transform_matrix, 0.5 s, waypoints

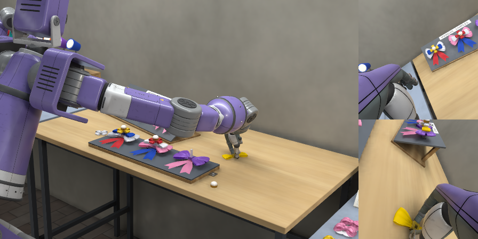R 636 -388 15, 18 -11 -98, 55 83 0, 7, tips 15 30 124, 16 60 125, 6 44 73, -10 40 65. L 388 381 249, 0 0 -100, -100 0 0, 96, tips 15 12 123, 21 -106 124, 4 -106 125, -13 -107 122. Base. Camera -797 -1233 690, 75 58 -32, 62 -79 3
right matrix: -0.816 0.551 0.177 0.636 0.539 0.835 -0.113 -0.388 -0.210 0.003 -0.978 0.015; gripper: 0.007; thumb: 0.015 0.030 0.124; index: 0.016 0.060 0.125; middle: 0.006 0.044 0.073; ring: -0.010 0.040 0.065
left matrix: 0.000 -1.000 0.000 0.388 -1.000 0.000 0.000 0.381 0.000 0.000 -1.000 0.249; gripper: 0.096; thumb: 0.015 0.012 0.123; index: 0.021 -0.106 0.124; middle: 0.004 -0.106 0.125; ring: -0.013 -0.107 0.122
base: 0.000 0.000 0.000

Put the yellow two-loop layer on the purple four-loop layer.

right matrix: -0.813 0.554 0.176 0.635 0.543 0.832 -0.114 -0.388 -0.210 0.003 -0.978 0.024; gripper: 0.004; thumb: 0.015 0.031 0.124; index: 0.016 0.059 0.125
